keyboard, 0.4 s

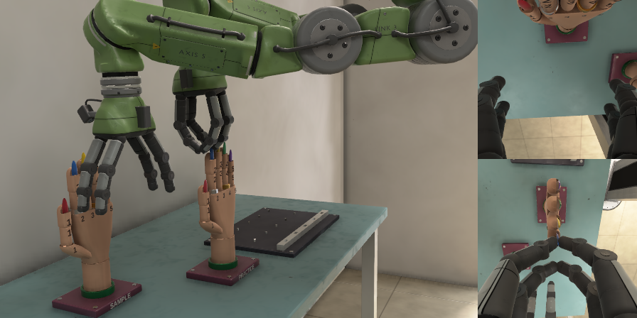R -63 125 925, 7 100 -2, 90 -7 -42, 0, tips 18 -5 147, 18 8 147, -18 5 146, -18 -6 146. L -175 178 782, 1 100 0, 54 0 84, 126, tips 18 74 147, 18 -74 147, -18 -74 147, -18 74 147. Base. Camera 1185, -1 16 99, 100 3 0

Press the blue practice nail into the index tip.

R> f4
